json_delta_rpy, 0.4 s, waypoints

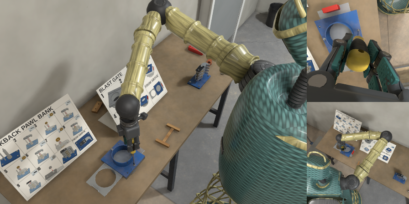R 542 -68 1094, 0 0 -100, -51 86 1, 31. Base. Camera 377 542 2028, 8 -67 -74, -99 -12 0

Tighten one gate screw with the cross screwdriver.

{"arm": {"position": {"x": -0.7, "y": 2.0, "z": 0.6}, "rotation": {"roll": -0.2, "pitch": -0.4, "yaw": 47.1}, "grip": 0.09}, "base": {"forward": 0.2, "left": 0.0, "turn_left": 0.0}}
